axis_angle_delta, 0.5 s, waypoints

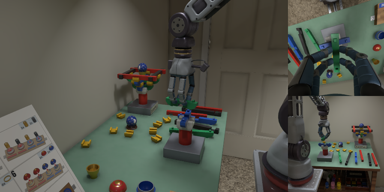R 656 -98 987, -1 0 -100, 23 97 0, 12, tips 18 -14 146, 18 14 147, -18 15 146, -18 -13 146. Base. Camera 494 672 1263, 35 -88 -32, -93 -36 -2

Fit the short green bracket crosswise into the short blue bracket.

position: -1.8 -0.2 -2.4; rotation: 0.00 0.03 1.00 11.6; gripper: 0.0; thumb: 0.0 1.5 -0.7; index: 0.0 -2.4 -1.1; middle: 0.0 -2.1 -1.0; ring: 0.0 2.2 -1.0
base: 0.0 0.0 0.0
